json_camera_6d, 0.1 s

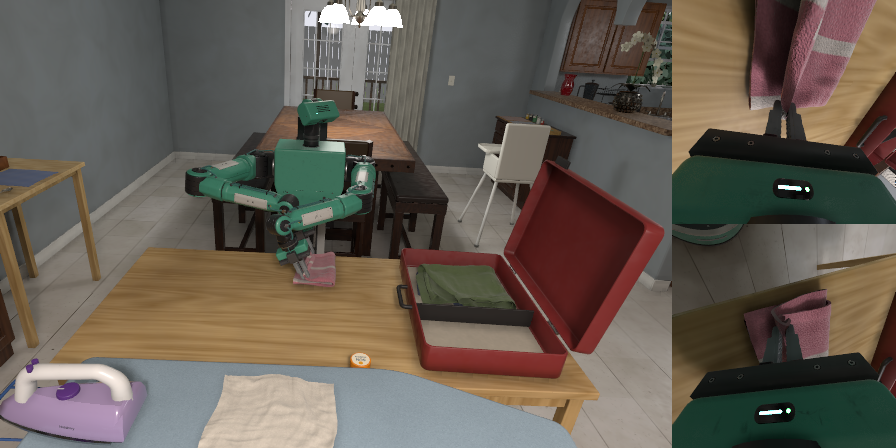R -102 107 1690, 38 85 38, 93 -35 -15, 7. L -111 180 1528, 38 85 37, 92 -35 -15, 8. Base. Camera 1633, 6 -91 -41
{"right": {"position": [-0.102, 0.107, 1.690], "rotation": [-0.006, -0.406, 0.914, 0.927, -0.346, -0.148], "gripper": 0.007}, "left": {"position": [-0.111, 0.180, 1.528], "rotation": [0.003, -0.397, 0.918, 0.924, -0.351, -0.154], "gripper": 0.008}, "base": [0.000, 0.000, 0.000]}

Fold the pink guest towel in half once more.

{"right": {"position": [-0.106, 0.115, 1.694], "rotation": [-0.006, -0.405, 0.915, 0.917, -0.367, -0.157], "gripper": 0.004}, "left": {"position": [-0.115, 0.187, 1.531], "rotation": [0.003, -0.395, 0.918, 0.918, -0.362, -0.159], "gripper": 0.005}, "base": [0.000, 0.000, -0.001]}
